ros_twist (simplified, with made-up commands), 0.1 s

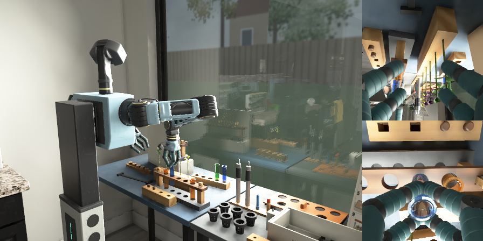R 355 -107 175, 1 5 -100, 0 100 5, 0, tips 19 -6 130, 19 6 130, -19 4 131, -19 -4 130. L 383 179 201, 16 -65 -74, 97 24 0, 39, tips 19 28 131, 19 -28 131, -19 -27 131, -19 27 131. Base. Camera -636 -1184 673, 69 70 -18, 71 -71 -2

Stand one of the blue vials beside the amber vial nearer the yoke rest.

right_twist: {linear: {x: 0.003, y: 0.008, z: -0.021}, angular: {x: 0.00, y: 0.00, z: 0.00}}
right_gripper: {position: 0.001}
right_thumb: {thumb_x: 0.000, thumb_y: 0.000, thumb_z: 0.000}
right_index: {index_x: 0.000, index_y: 0.000, index_z: 0.000}
right_middle: {middle_x: 0.000, middle_y: 0.000, middle_z: 0.000}
right_ring: {ring_x: 0.000, ring_y: 0.000, ring_z: 0.000}
left_twist: {linear: {x: 0.000, y: 0.000, z: 0.000}, angular: {x: 0.00, y: 0.00, z: 0.00}}
left_gripper: {position: 0.039}
left_thumb: {thumb_x: 0.000, thumb_y: 0.000, thumb_z: 0.000}
left_index: {index_x: 0.000, index_y: 0.000, index_z: 0.000}
left_middle: {middle_x: 0.000, middle_y: 0.000, middle_z: 0.000}
left_ring: {ring_x: 0.000, ring_y: 0.000, ring_z: 0.000}
cmd_vel: {linear: {x: 0.000, y: 0.000}, angular: {z: 0.00}}
